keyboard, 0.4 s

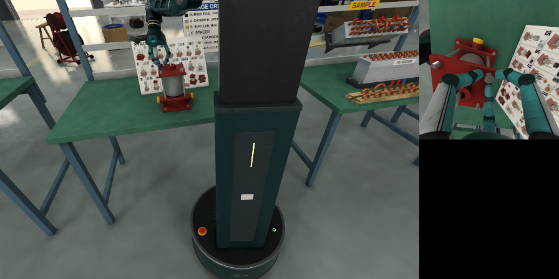R -262 337 1075, 0 100 4, 2 -4 100, 27, tips 0 -22 153, 19 11 152, -19 11 153. Base. Camera 1328, -2 62 79, 100 3 0

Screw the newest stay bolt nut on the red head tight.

> x6 thumb 0 4 0 index -2 -2 1 middle 5 -3 0
